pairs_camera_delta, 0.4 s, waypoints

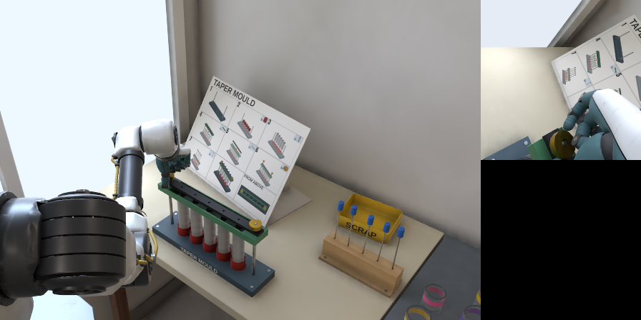R -183 51 1303, -2 83 56, 9 -56 82, 21, tips 16 21 106, 17 72 107, 6 43 74, -10 41 64, -22 40 58. Base. Camera 1729, 1 -83 -56

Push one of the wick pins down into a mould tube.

position x=+26 y=-12 z=-20 rotation rx=-0.2 ry=+2.0 rz=+1.4 grip=-7 thumb thumb_x=+1 thumb_y=+5 thumb_z=+0 index index_x=+0 index_y=-4 index_z=+1 middle middle_x=+0 middle_y=+0 middle_z=+0 ring ring_x=+0 ring_y=-1 ring_z=+2 little little_x=+0 little_y=-1 little_z=+1 | base forward=+0 left=+0 turn_left=+0.0
